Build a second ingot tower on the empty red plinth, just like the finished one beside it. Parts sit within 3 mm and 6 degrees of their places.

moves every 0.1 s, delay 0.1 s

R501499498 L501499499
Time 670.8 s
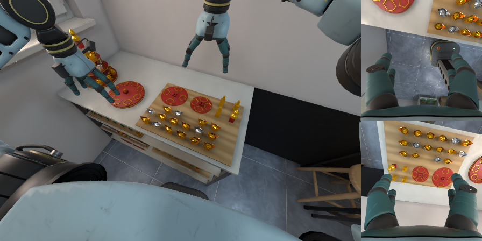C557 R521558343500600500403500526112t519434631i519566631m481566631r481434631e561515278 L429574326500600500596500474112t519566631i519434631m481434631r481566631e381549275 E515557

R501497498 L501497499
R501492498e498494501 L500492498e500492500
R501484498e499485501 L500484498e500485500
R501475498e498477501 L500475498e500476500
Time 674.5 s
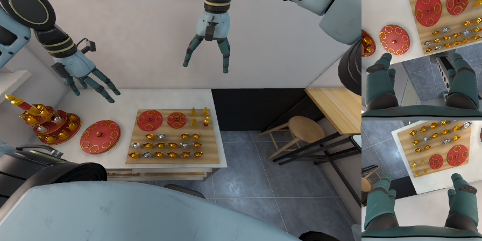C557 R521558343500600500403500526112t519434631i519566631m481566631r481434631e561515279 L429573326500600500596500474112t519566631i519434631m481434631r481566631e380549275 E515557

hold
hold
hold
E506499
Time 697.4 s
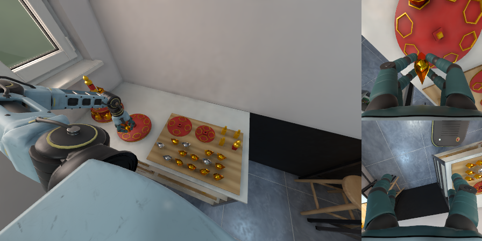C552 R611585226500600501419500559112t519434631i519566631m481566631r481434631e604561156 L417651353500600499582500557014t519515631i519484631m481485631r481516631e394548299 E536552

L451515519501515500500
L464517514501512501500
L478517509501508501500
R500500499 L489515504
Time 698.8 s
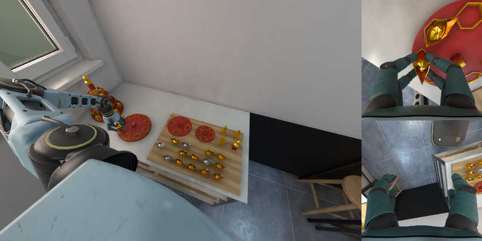C552 R611585226500600501419500559112t519434631i519566631m481566631r481434631e604561156 L401661360500600500591500541014t519515631i519484631m481485631r481516631e397552305 E536552

L500508500500502500500
L500506499
hold
hold
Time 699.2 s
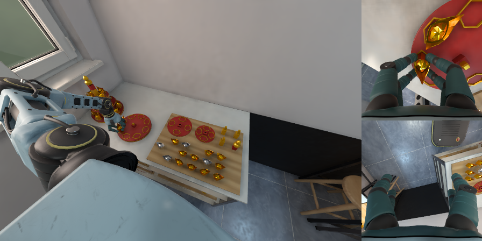C552 R611585226500600501419500559112t519434631i519566631m481566631r481434631e604561156 L401664360500600500592500539014t519515631i519484631m481485631r481516631e398554306 E536552

L500500499
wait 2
Li500501500
Lt500501500i500499500m500499500r500501500
Lt500502500i500498500m500498500r500502500
Lt500505500i500496500m500495500r500505500
L500496499t500510500i500490500m500489500r500510500
L500490499t500512500i500488500m500487500r500512500
L500477499
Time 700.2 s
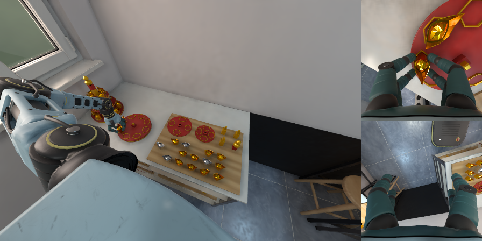C552 R611585226500600501419500559112t519434631i519566631m481566631r481434631e604561156 L401663360500600500592500539029t519523631i519478631m481478631r481522631e398553306 E536552

L503465498500499500500t500505500r500506500
L512458494500495500500
L525459489500491500500
L540468483500488500500i500499500e491487480
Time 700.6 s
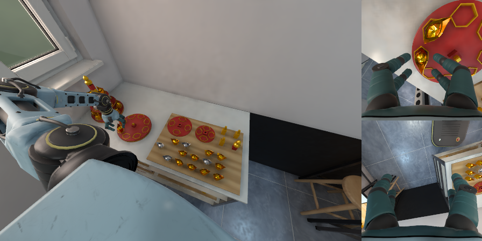C552 R611585226500600500419500559112t519434631i519566631m481566631r481434631e604561156 L402655359500600500592500540042t519529631i519471631m481471631r481529631e395550301 E536552

L552478479500485500500e494493486
L560491476500484500500
L565500473499483499500
L566504472499483499500
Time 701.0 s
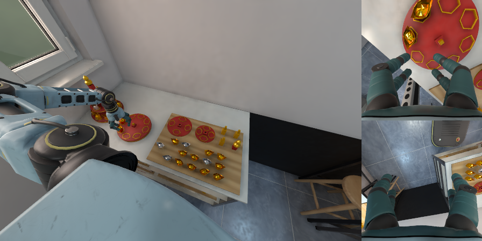C552 R611585226500600500419500559112t519434631i519566631m481566631r481434631e604561157 L416646354499600501584500554043t519530631i519470631m481470631r481530631e393547296 E536552

L567504471499483499500
L568502471500483499500
L568501472500483499500
L567501472500483499500
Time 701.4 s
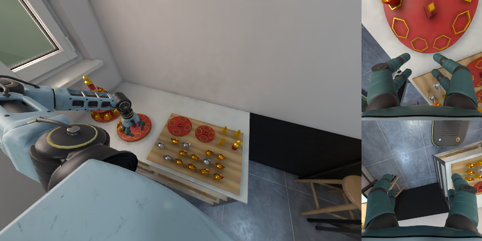C552 R611584226500600500419500559112t519434631i519566631m481566631r481434631e604561156 L438648345499600500573501569043t519530631i519470631m481470631r481530631e395548300 E536552

L567501472500483499500
L567500471500483499500
L567500471500483499500
L567500471500483499500
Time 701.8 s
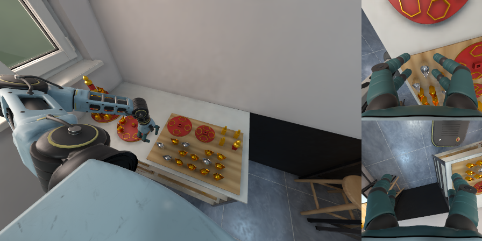C552 R611585226500600501419500559112t519434631i519566631m481566631r481434631e604561156 L463648335499600500557500582043t519530631i519470631m481470631r481530631e402555312 E536552

L566500472500483499500e541525537
L566501472500483499500e547526536
L565502473500483500500e552527534
L560506474500484500500e553526529
